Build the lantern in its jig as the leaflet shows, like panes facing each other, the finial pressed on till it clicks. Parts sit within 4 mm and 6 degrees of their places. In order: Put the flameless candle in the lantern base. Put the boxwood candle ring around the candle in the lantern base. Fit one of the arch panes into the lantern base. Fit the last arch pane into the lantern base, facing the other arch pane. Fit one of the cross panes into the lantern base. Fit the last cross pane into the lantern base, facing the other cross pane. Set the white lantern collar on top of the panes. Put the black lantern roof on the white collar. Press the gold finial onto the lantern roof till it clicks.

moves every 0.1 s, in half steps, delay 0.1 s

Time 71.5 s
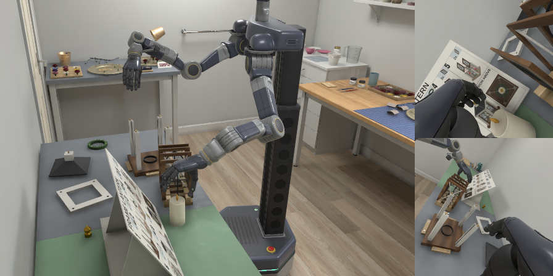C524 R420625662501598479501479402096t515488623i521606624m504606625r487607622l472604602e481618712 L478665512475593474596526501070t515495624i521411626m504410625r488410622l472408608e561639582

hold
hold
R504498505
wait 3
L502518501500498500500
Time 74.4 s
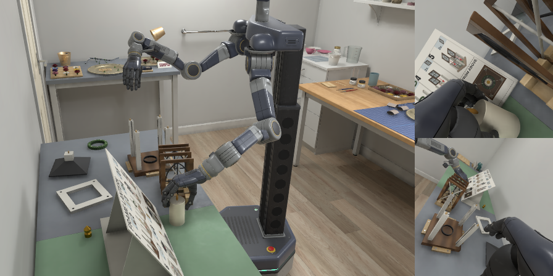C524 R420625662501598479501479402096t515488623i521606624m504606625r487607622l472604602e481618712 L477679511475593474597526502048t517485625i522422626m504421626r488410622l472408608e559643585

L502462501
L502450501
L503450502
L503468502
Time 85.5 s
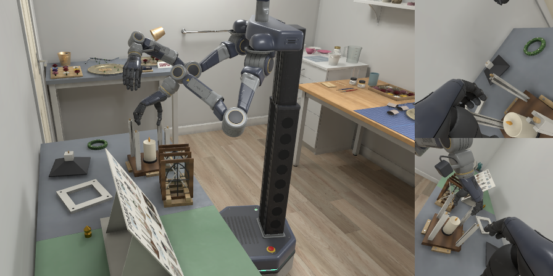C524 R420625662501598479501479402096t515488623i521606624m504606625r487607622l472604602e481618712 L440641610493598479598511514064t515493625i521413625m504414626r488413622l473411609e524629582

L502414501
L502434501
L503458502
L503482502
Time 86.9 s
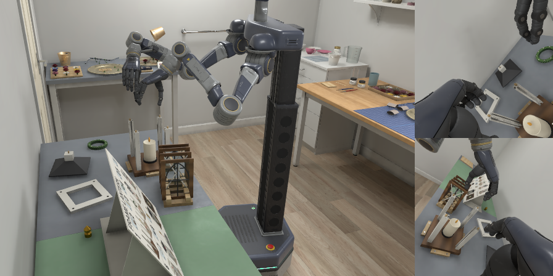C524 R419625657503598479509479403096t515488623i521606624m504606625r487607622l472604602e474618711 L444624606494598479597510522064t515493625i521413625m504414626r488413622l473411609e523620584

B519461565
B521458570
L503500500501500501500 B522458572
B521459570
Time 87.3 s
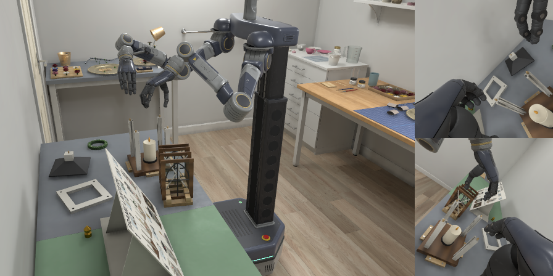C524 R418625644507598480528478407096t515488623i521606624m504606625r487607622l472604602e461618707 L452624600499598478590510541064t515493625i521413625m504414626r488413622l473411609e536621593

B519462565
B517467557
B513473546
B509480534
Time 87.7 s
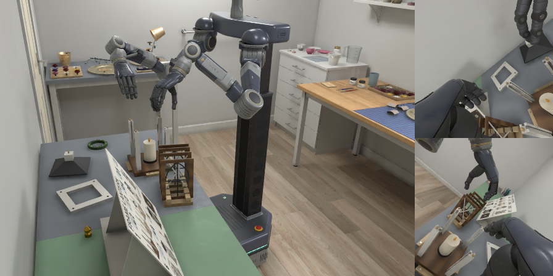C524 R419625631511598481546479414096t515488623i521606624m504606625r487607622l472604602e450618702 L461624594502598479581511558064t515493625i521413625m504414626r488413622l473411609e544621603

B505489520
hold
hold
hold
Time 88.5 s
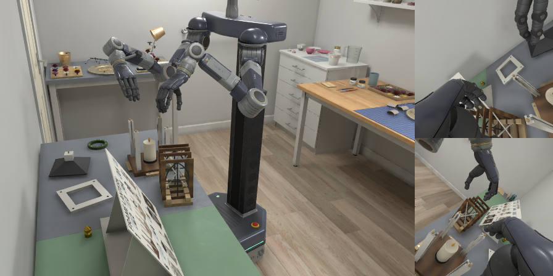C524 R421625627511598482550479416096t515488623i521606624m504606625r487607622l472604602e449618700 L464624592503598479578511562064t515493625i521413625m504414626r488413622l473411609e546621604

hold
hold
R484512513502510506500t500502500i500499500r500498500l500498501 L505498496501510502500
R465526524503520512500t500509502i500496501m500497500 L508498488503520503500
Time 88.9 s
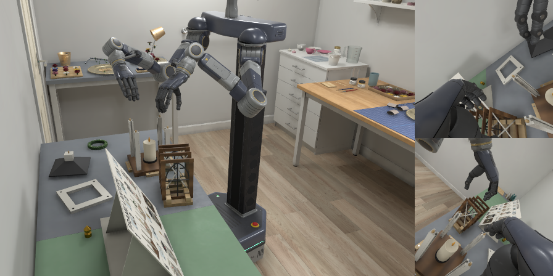C524 R420625627511598482549479415096t515488623i521606624m504606625r487607622l472604602e449619701 L464624592503598479579511561064t515493625i521413625m504414626r488413622l473411609e547621605

R453536531504526515500t500506502m500496500r500498500 L512500482505528502500
R449540533505528517500t500499500i500500501m500498500 L514500481505532502500
R447544534506530519500 L517500478504534505500
R444546533506530519500 L517500478504534505500
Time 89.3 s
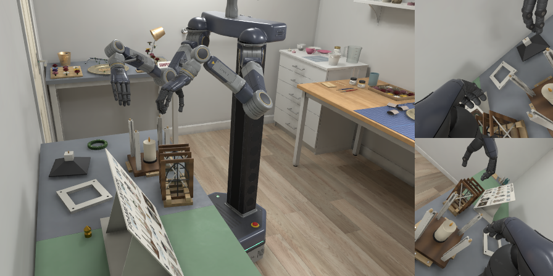C524 R409634634496599485533487406096t515492624i521603625m504603625r488604622l472602603e449628706 L467624588497598482590510543064t515493625i521413625m504414626r488413622l473411609e554624606

R446546532506530519500 L514500477506534504500
R448548531506530519500 L514498477506534504500
R448550531506532519500 L514498477506534504500
R448550531506532519500 L515500478504534505500e509492496
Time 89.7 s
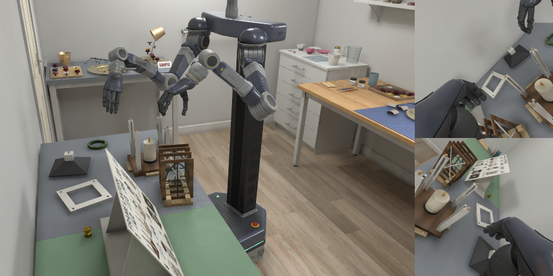C524 R396644640479598493511495401096t515490624i521602625m504604625r488604622l472602603e451636712 L469624582490599489598512519064t515493625i521413625m504414626r488413622l473411609e558625607

R450552530506530519500 L515500478504534505500
R451554528507530521500 L514500477503534503500
R453556527507530521500 L514498477505534502500
R455558526504530520500 L514500477506534504500
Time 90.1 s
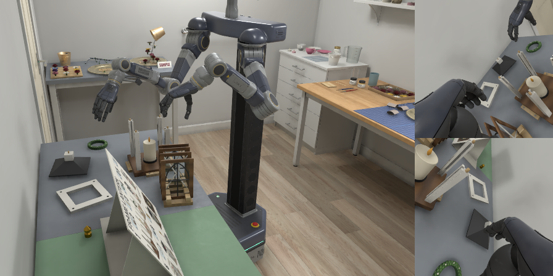C524 R384656647464593505488500401096t515490624i521602625m504604625r488604622l472602603e454643717 L472625577485599496599514493064t515493625i521413625m504414626r488413622l473411609e558622606

R458562525504530520500 L512500477504534505500
R463564520506530519500 L512500477503534503500
R469570518506530519500 L514498477505534502500
R476572515506530519500 L513498479506532504500
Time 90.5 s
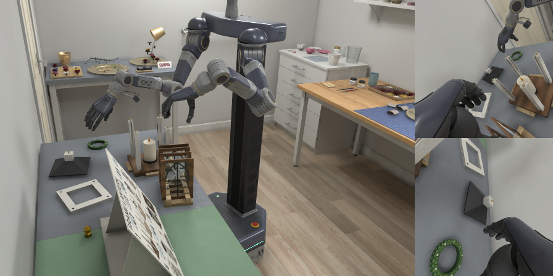C524 R375670652454587518465501406096t515490624i521602625m504604625r488604622l472602603e458647720 L475625571482598504593518469064t515493625i521413625m504414626r488413622l473411609e553617603

R486564508504522515500 L511498484503526503500
R495550504502512510500 L509498490501520502500
R499528503 L505498496501510502500
R502508504500502500500
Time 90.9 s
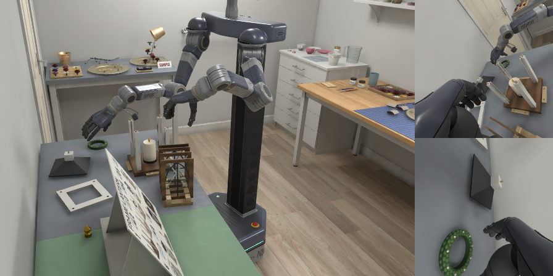C524 R372683653449582528452500412096t515490624i521602625m504604625r488604622l472602603e460649721 L477625567481598510586521453064t515493625i521413625m504414626r488413622l473411609e549612601

hold
hold
R499520503
R499540503499500503500
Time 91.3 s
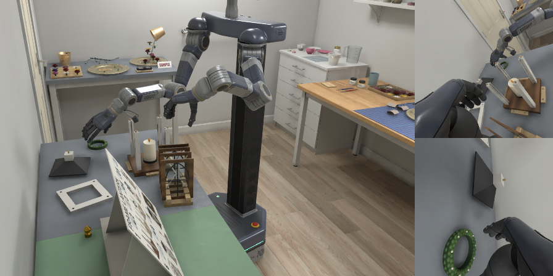C524 R372683653450582528452500412096t515490624i521602625m504604625r488604622l472602603e460649721 L477625567481598511585522453064t515493625i521413625m504414626r488413622l473411609e549612601

R500546504
R502538504
R502522504
hold
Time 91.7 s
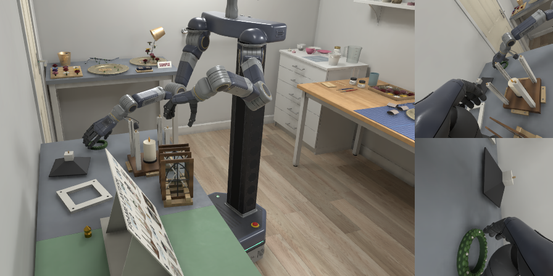C524 R371693653449581528452499413096t515490624i521602625m504604625r488604622l472602603e460649722 L477625567481598511586522453064t515493625i521413625m504414626r488413622l473411609e549612601

hold
hold
Rt500507501i500497500m500495500r500495500l500499501
Ri500497500
Rt500501500i500502499m500495500r500495500
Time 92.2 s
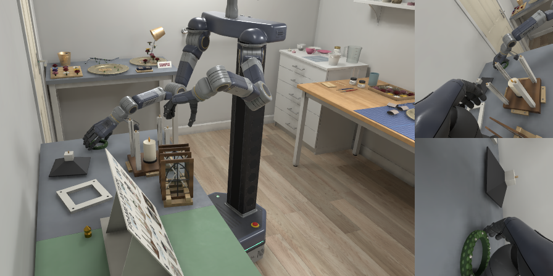C524 R372693653449581528452499412094t515492624i521601626m504601625r488602622l472602604e460649722 L477625567481598511586522453064t515493625i521413625m504414626r488413622l473411609e549612601

Rt500505501i500502499m500500501r500497500l500496502
Rt500515503i500498501m500499500
Rt501524503i500493501m500496500
Rt501525503i500490502m500495500
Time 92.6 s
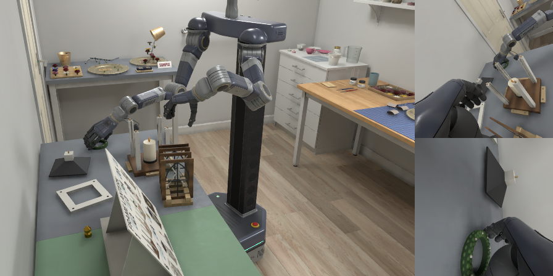C524 R372693653449581528452499412089t515497625i521602625m504599625r488598622l472598606e460649722 L477625567481598511586522453064t515493625i521413625m504414626r488413622l473411609e549612601

Rt501521501i500486503m500493500r500498500l501498501
Ri500486503m500492500
hold
Ri499486503
R501490502
R501472502
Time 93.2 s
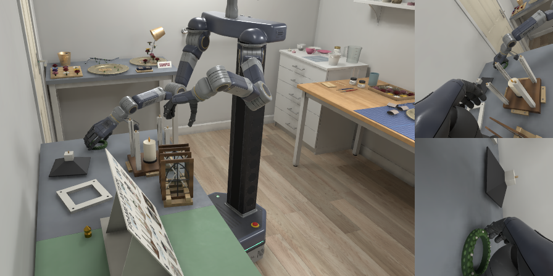C524 R372693653449581528452499413087t515497625i521601626m504598625r488596622l473596607e460649722 L477625567481598511586522453064t515493625i521413625m504414626r488413622l473411609e549612601

R501456502
R499450503e502490488
R499462503
R502482504
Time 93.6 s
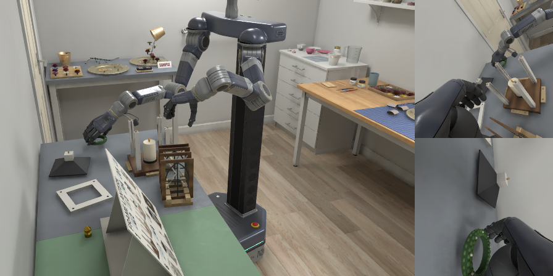C524 R371684653449581527452499412087t515497625i521601626m504598625r488596622l473596607e460648720 L477625567481598511586522453064t515493625i521413625m504414626r488413622l473411609e549612601

R502496504
hold
hold
R504468500500498500500
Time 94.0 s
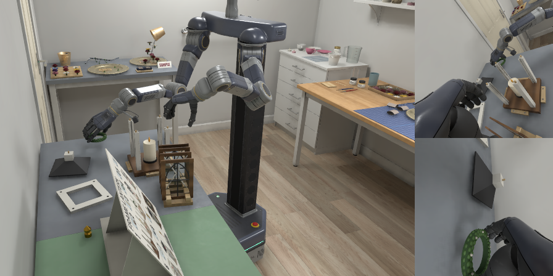C524 R371683653449581528452499412087t515497625i521601626m504598625r488596622l473596607e460648720 L477625567481598511586522453064t515493625i521413625m504414626r488413622l473411609e549612601

R512434497500494500500
R525414487500492500500
R539410479502492499500
R551412472502492499500
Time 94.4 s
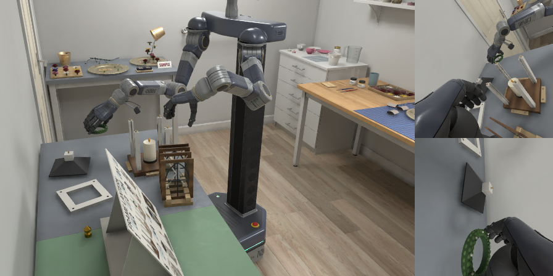C524 R377666650447581525456500410087t515497625i521601626m504598625r488596622l473596607e461647718 L477625567481598511586522453064t515493625i521413625m504414626r488413622l473411609e550612601

R560422468501490497500
R568430460499490498500
R571436458500492500500
R575442457502492499500
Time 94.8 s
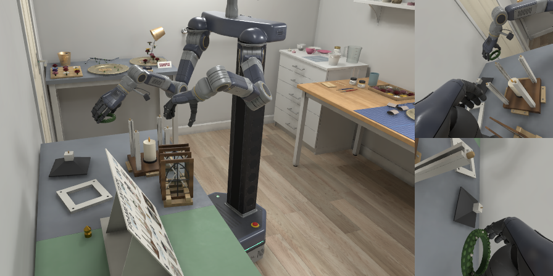C524 R391651641446582522463500407087t515497625i521601626m504598625r488596622l473596607e463644712 L477625567481598511586522453064t515493625i521413625m504414626r488413622l473411609e549612601

R579448455502490499500
R582454452500490500500
R582458452500490500500
R583464451502490499500
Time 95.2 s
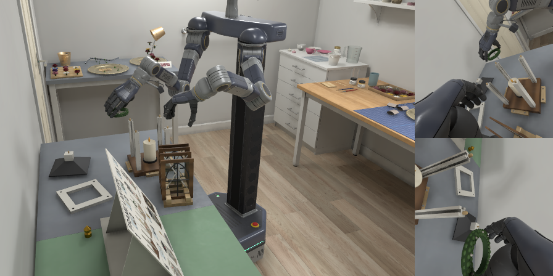C524 R409641630445581518470501405087t515497625i521601626m504598625r488596622l473596607e467639706 L477625567481598511586522453064t515493625i521413625m504414626r488413622l473411609e549612601

R585468450501492497500
R587474449499492498500
R587480449500490500500
R583492451500490500500
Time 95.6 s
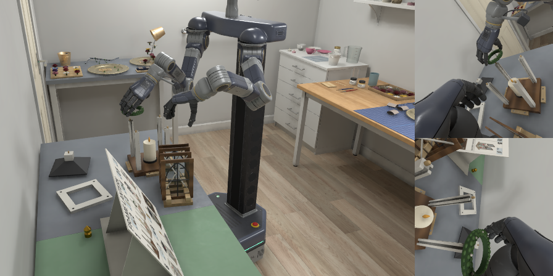C524 R428635618444582515477502403087t515497625i521601626m504598625r488596622l473596607e473634699 L477625567481598511586522453064t515493625i521413625m504414626r488413622l473411609e549612601

R577502456500492500500e534482479
R555520470499494498500
R532532484499494498500
R512524497
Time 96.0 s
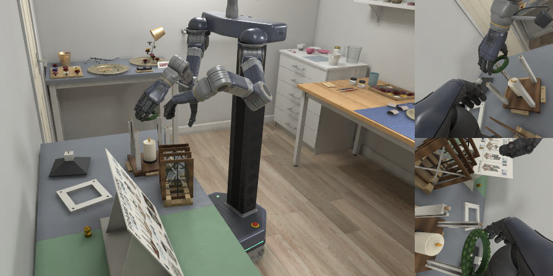C524 R440639610444582512482503402087t515497625i521601626m504598625r488596622l473596607e478632697 L477625567481598511586522453064t515493625i521413625m504414626r488413622l473411609e549612601

R503508501
hold
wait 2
R500498504
R500508504
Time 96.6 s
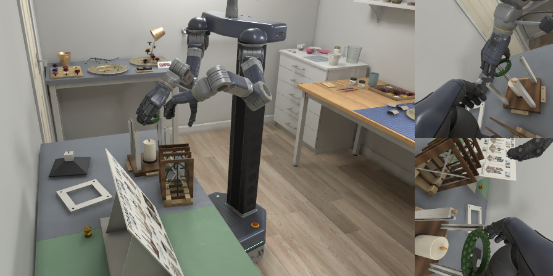C524 R440640609444582512483502402087t515497625i521601626m504598625r488596622l473596607e478633697 L477625567481598511586522453064t515493625i521413625m504414626r488413622l473411609e549612601

R501530506
R502550506501500502500
R502564504t500520502m500494501
R502572504
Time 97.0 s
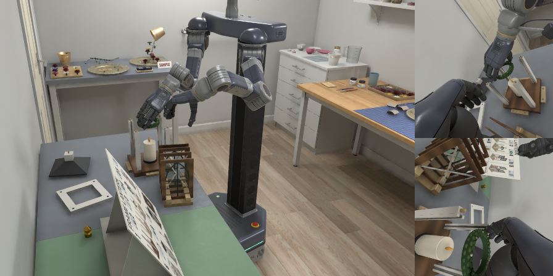C524 R440648610443582512482503402087t515497625i521601626m504598625r488596622l473596607e479637700 L477625567481598511586522453064t515493625i521413625m504414626r488413622l473411609e549612601

R500576504
R500576504
R502576504
R502574504
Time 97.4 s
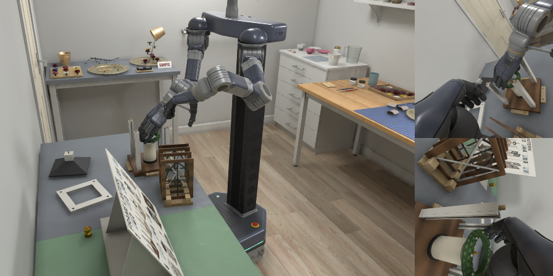C524 R440665610443582512482503402087t514497625i521601626m504597626r488596622l473596607e479642705 L477625567481598511586522453064t515493625i521413625m504414626r488413622l473411609e549612601

R501572502
R501564502
R500550504
R500530504
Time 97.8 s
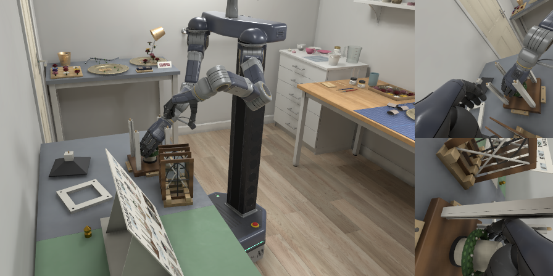C524 R440680610443581513482503402087t514497625i521601626m504597626r488596622l473596607e479644707 L477625567481598511586522453064t515493625i521413625m504414626r488413622l473411609e549612601

R502512504
hold
hold
hold
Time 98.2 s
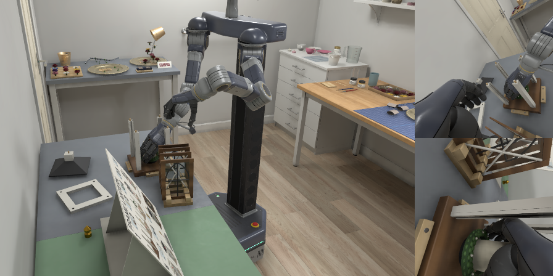C524 R441683610443582512482503402087t514497625i521601626m504597626r488596622l473596607e479644707 L477625567481598511586522453064t515493625i521413625m504414626r488413622l473411609e549612601

Rt502520501
hold
R499506503
R499514503499500498500
R499516503
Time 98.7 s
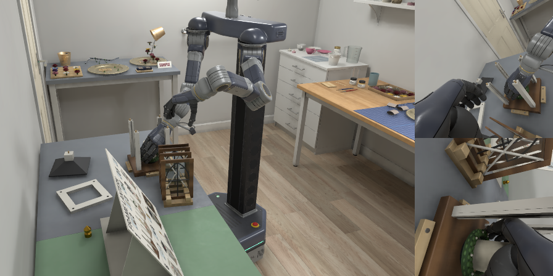C524 R440685610444582512483503402087t515497625i521601626m504597626r488596622l473596607e479644707 L477625567481598511586522453064t515493625i521413625m504414626r488413622l473411609e549612601

R502512504
R502506504
hold
hold
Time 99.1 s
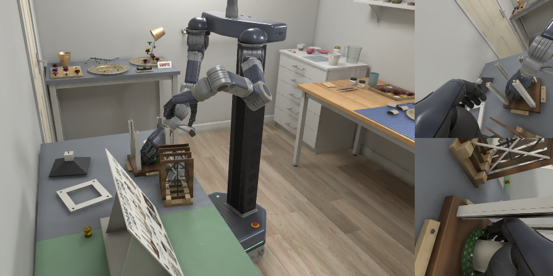C524 R440687609444582512483502402087t515497625i521601626m504597626r488596622l473596606e479644707 L477625567481598511586522453064t515493625i521413625m504414626r488413622l473411609e549612601

Rt500520502i500486503l500499501
Rt500515501i500490502m500496500 Lt500497499i500505500m500505499r500504500l500503500
Rt500505501i500496501m500499500l499500500 L501500497499490498500t500489499i500513500m500512499r500512500l500511500
Rt501500500i500501500m500501500r500501500l500501500 L501502491501478497500t500489500i500513500m500512500r500512500l500511500
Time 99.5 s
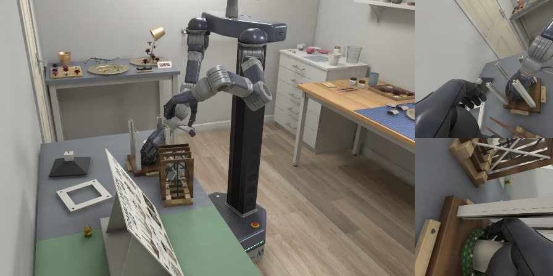C524 R440687610444582512483503402088t515496624i521600626m504597626r488596622l472595607e479644707 L477625567481598510587521455055t515489624i521419625m504419625r488418622l473416610e550612601

Rt500498500i500502499m500503500r500503500l500503499 L501502487503470497500t500488500i500512500m500512500r500512500l500510500e517508504
Rt500498500i500503499m500504500r500504500l501503498 L500502485503466497500t500490500i500512500m500512500r500512500l500511500e521508504
Rt500498500 L499504487503464497500t500491500i500511500m500512500r500512500l500511500
R499494503r500502500l500502499 L499504487503462497500t500491500i500505500m500505500r500505500l500510500
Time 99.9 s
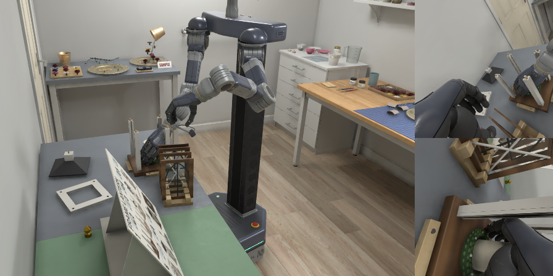C524 R441687610444582512483503402095t515493624i521604625m504601626r488599622l473598605e479644707 L477626563482598508596519479026t515476624i521434625m504434625r488434622l472431610e554615602

R499466503t500498500i500499501m500502500r500503500 L500502485502464495500t500491500i500505500m500505500r500505500
R501434502r500505500l500502499 L500504485502464495500t500498499m500502499l500503500
R501410502i500499500r500504500l500503498 L498504486503464497500t500499500m500503500
R502398504t500499500 L500504485501464497500t500498500m500501500
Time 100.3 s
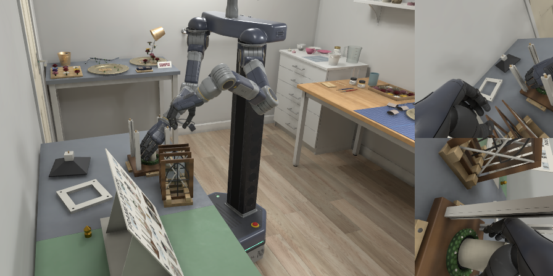C524 R440675610444582512483502402096t515491624i521601626m504603626r488604622l472601604e479643706 L476627559484598505598516507016t515470624i521439625m504439625r488438622l472436610e557618604

R501392502m500501499l500501500 L500504485500464496500t501491498i499504498m500502499
R501392502i500504499l500499501 L498504486502464495500t500500501i499501500m500501500
R499392503l500499501 L498504486503464497500t500496499i500503500m500502500e507500501
R499394507500502500500l500501500e504462468 L500504485503462497500t499503501i500498501m500499501
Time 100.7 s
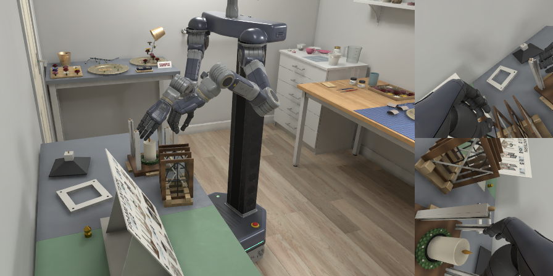C524 R440652609444582512483502402096t515490624i521602625m504604625r488604622l472602604e478637701 L476629554486599503593513534010t515466624i521441625m504440625r488439622l472436610e559619604

R500406520496502495500 L501504487502462495500
R501422537491502489500 L501506487502464495500
R494442568488504481500 L499506487503464497500
R493458595483506475500 L496506486503464497500
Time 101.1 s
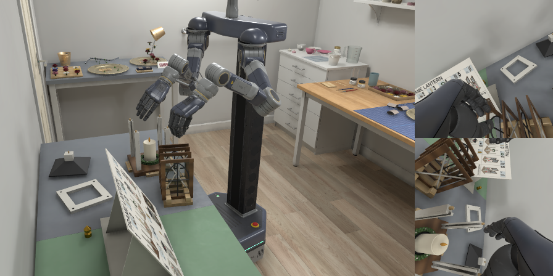C524 R440634617451587507481498402096t515490624i521604625m504604625r488604622l473601604e478636700 L476631550488599502580509559012t515467624i521440625m504439625r488439622l472436610e559619604

R494470607482506473500 L496506486500464496500
R493474610482506473500 L499506487500464496500
R493478610481506471500 L501508487503464497500
R495480609481506471500 L501510487503464497500e484488494
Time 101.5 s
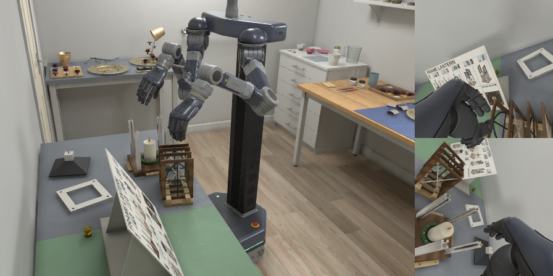C524 R440629640470595495476487404096t515490624i521604625m504604625r488604622l473601604e478645708 L476632547491600501561505579013t515467624i521440625m504439625r488439622l472436610e556619604

R493482610483504470500 L499510487502464495500
R494484607484504472500 L499508487502462495500
R494488592485506476500 L499510487502462495500
R496492567490504482500 L499512487503464497500
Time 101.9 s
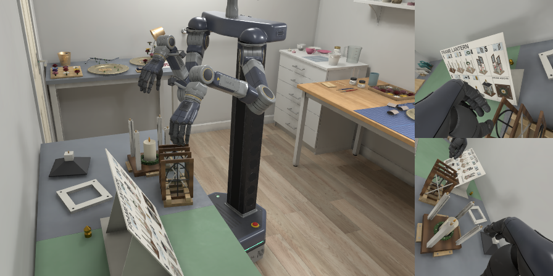C524 R439625661489598482469480407096t515490624i521604625m504604625r488604622l473601604e476649714 L476635543494600501537501593013t515467624i521440625m504439625r488439622l472436610e552616603

R499496538495502489500 L500514489503464497500
L501514491502464495500
L501514491502464495500
L499514494502464495500
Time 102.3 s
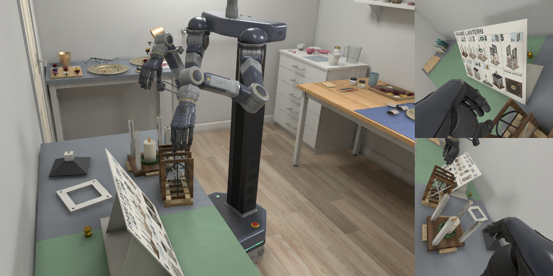C524 R439625665493598480467479408096t515490624i521604625m504604625r488604622l473601604e476649714 L476639540497600502510498600013t515467624i521440625m504439625r488439622l472436610e545614602

L498516496502464495500e466482497
L499516498500466496500e467486499
L502518499501472497500
L501520502502482499500
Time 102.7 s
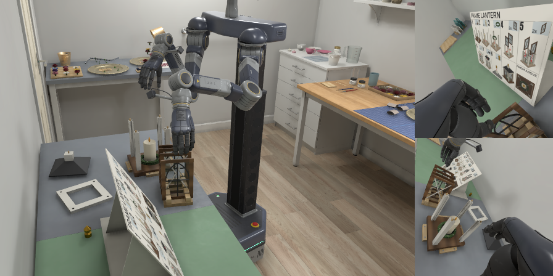C524 R439625666494598480467479408096t515490624i521604625m504604625r488604622l473601604e476649714 L476643539499600503485497599013t515467624i521440625m504439625r488439622l472436610e538612602

L502514504
L502504504499498498500
hold
hold
